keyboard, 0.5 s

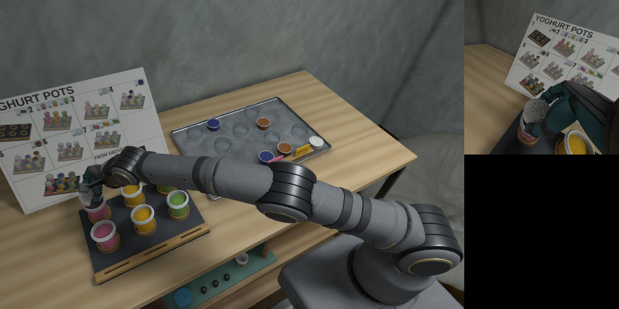R -319 626 433, -40 88 -25, -52 0 85, 44, tips 13 11 104, 17 67 106, 3 67 105. Base. Camera 738, 4 73 68, 100 -5 0

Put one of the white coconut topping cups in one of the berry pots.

> d1 f12 w1 l1 x15
